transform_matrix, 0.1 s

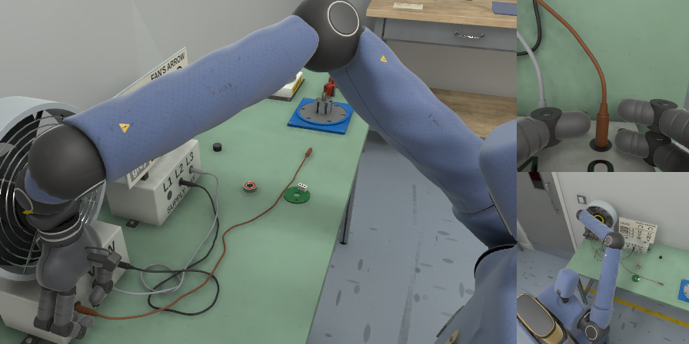R 644 342 899, 1 1 -100, -31 95 0, 22, tips 0 -22 158, 15 22 160, -15 22 160. Base. Camera 121 551 1517, 50 -65 -57, -80 -60 -1
matrix: -0.950 -0.312 0.007 0.644 -0.312 0.950 0.006 0.342 -0.008 0.004 -1.000 0.899; gripper: 0.022; thumb: 0.000 -0.022 0.158; index: 0.015 0.022 0.160; middle: -0.015 0.022 0.160
base: 0.000 0.000 0.000

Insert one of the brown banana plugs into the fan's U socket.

matrix: -0.950 -0.311 0.006 0.643 -0.311 0.950 0.007 0.340 -0.008 0.005 -1.000 0.902; thumb: 0.000 -0.023 0.159; middle: -0.015 0.021 0.160
